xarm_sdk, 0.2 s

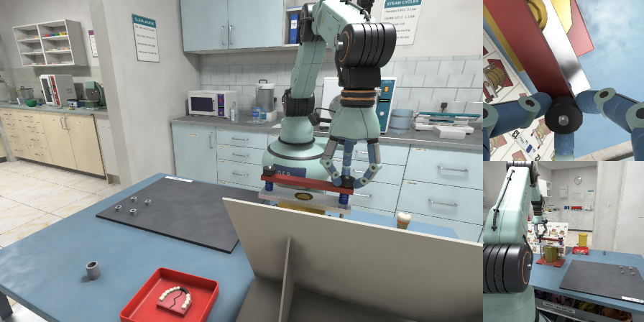R 554 228 1061, 0 1 -100, -57 82 1, 25, tips 0 -20 146, 18 10 146, -18 11 146. Base. Camera 1072 222 1262, -86 -39 -32, -41 91 0
arm.set_servo_cartesian([554.4, 227.9, 1061.3, 179.4, 0.4, -145.2])
arm.set_gripper_position(149)
arm.move_thumb(0.0, -19.7, 145.6)
arm.move_index(18.4, 9.8, 145.9)
arm.move_middle(-17.7, 10.9, 145.9)
base.move(0.0, 0.0, 0.0)

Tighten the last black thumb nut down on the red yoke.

arm.set_servo_cartesian([555.1, 228.3, 1062.4, 179.2, 0.4, -172.1])
arm.set_gripper_position(61)
arm.move_thumb(0.0, -8.3, 140.8)
arm.move_index(1.2, 1.4, 136.7)
arm.move_middle(-2.8, 0.2, 137.1)
base.move(0.1, 0.0, 0.0)
